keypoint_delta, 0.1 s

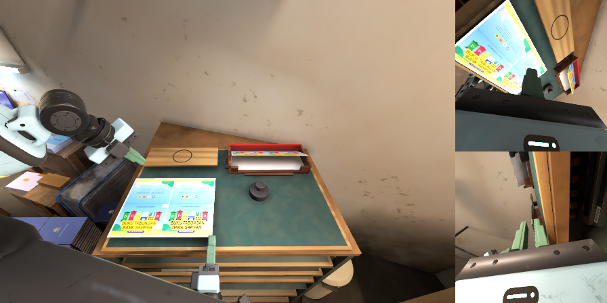R -45 532 210, -1 0 100, -1 100 0, 14. L -255 358 370, 30 91 30, 65 -42 64, 0. Base. Head 15 41. Camera 1422, 0 66 75, 100 0 0

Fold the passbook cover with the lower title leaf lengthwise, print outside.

R500500518 L500500500
